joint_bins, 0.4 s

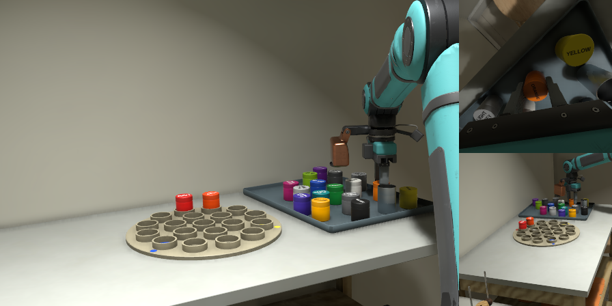R joints 30 20 88 0 73 -93, 742 -388 36, 0 0 -100, -89 45 0, 40. Camera -281 459 362, 91 -39 -17, -40 -92 -5

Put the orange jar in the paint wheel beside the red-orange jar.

122 123 115 128 146 134 79
